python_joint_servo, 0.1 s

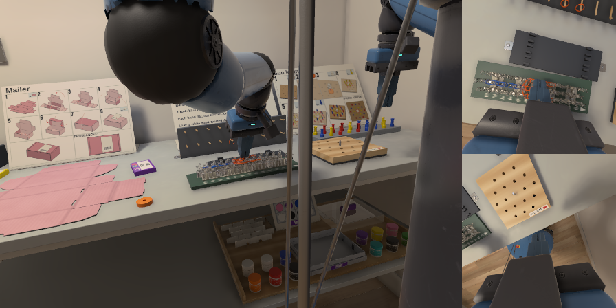R joints -5 -2 119 -1 -109 5, 434 -187 164, 14 0 -99, 0 -100 0, 2. L joints -18 -15 108 -18 -69 40, 430 169 62, 47 15 -87, 32 -95 0, 1. Torso joints 755. Base. Camera -223 173 250, 96 4 -28, 2 -100 -8
right.servo_j([-0.090, -0.036, 2.071, -0.015, -1.896, 0.081])
right.gripper.move(0.002)
left.servo_j([-0.317, -0.264, 1.879, -0.317, -1.209, 0.695])
left.gripper.move(0.001)
torso.move(0.755)
base.move(0.000, 0.000, 0.000)

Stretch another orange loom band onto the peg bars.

right.gripper.move(0.006)
left.servo_j([-0.285, -0.223, 1.867, -0.252, -1.283, 0.639])
left.gripper.move(0.005)
